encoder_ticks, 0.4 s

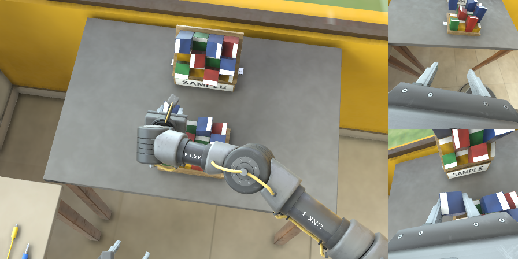R joints 94 -9 -122 39 -76 -17 5, 755 -171 150, 51 -49 -71, -70 -72 0, 43. L joints 96 51 -109 131 -31 -20 -80, 487 139 165, 39 -60 -70, -84 -54 0, 70. Torso joints 705. Base. Camera 279 87 1366, 30 -21 -93, -59 -81 0
3116,1946,661,2491,1189,1850,2106,43,3135,2625,803,3533,1694,1819,1137,70,705,0,0,2048

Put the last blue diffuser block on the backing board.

3097,1942,655,2479,1204,1843,2105,26,3134,2626,803,3533,1695,1819,1136,70,705,0,0,2048
